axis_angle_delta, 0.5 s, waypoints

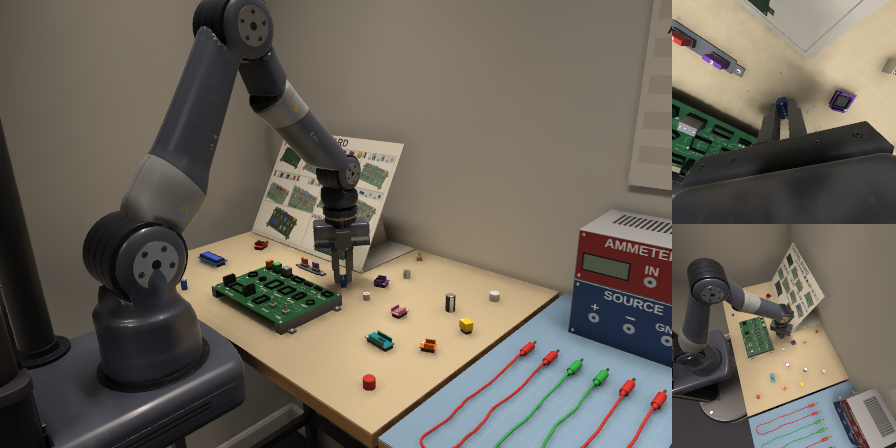R 481 20 872, 0 0 -100, 78 -62 0, 14. Base. Camera -193 -690 1315, 65 69 -32, 72 -69 -4

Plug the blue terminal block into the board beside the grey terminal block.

position: -1.4 1.4 4.0; rotation: 0.00 0.01 1.00 11.6; gripper: 0.0
base: 0.0 0.0 0.0
